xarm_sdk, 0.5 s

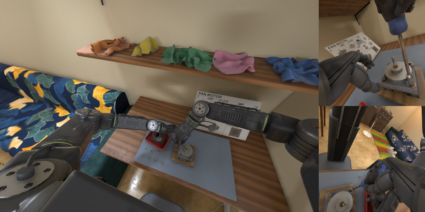R 400 1 247, 0 -7 -100, -74 67 -4, 21, tips 13 21 105, 20 54 106, 5 55 105, -9 36 47, -18 35 43. L 478 30 138, -4 -46 -89, -63 70 -33, 49, tips 13 -8 104, 20 -70 106, 5 -70 105, -8 -34 55, -18 -33 50. Base. Camera 131 28 753, 66 23 -71, 33 -94 0
right.set_servo_cartesian([400.4, 1.5, 246.7, -177.4, -3.0, -132.5])
right.set_gripper_position(224)
right.move_thumb(12.5, 20.8, 104.6)
right.move_index(20.3, 53.7, 105.5)
right.move_middle(5.1, 55.5, 105.1)
right.move_ring(-8.5, 35.9, 47.1)
right.move_little(-18.1, 34.6, 43.0)
left.set_servo_cartesian([478.1, 29.7, 138.3, -159.3, -18.4, -145.0])
left.set_gripper_position(516)
left.move_thumb(12.6, -8.5, 104.5)
left.move_index(19.7, -69.9, 105.6)
left.move_middle(5.4, -70.1, 105.4)
left.move_ring(-8.1, -33.9, 55.5)
left.move_little(-18.0, -32.6, 50.0)
base.move(0.0, 0.0, 0.0)

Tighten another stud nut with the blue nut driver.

right.set_servo_cartesian([401.0, 2.1, 241.4, -176.9, -3.3, -152.5])
right.set_gripper_position(65)
right.move_thumb(13.7, 30.5, 102.6)
right.move_index(19.8, 46.4, 103.7)
right.move_middle(4.2, 50.8, 103.3)
right.move_ring(-8.5, 35.7, 47.1)
right.move_little(-17.8, 34.6, 43.0)
left.set_servo_cartesian([478.2, 29.8, 138.2, -159.4, -18.3, -145.0])
left.set_gripper_position(523)
left.move_index(19.7, -70.0, 105.6)
left.move_middle(5.4, -70.2, 105.4)
left.move_ring(-8.1, -33.8, 55.2)
left.move_little(-17.9, -32.6, 50.1)
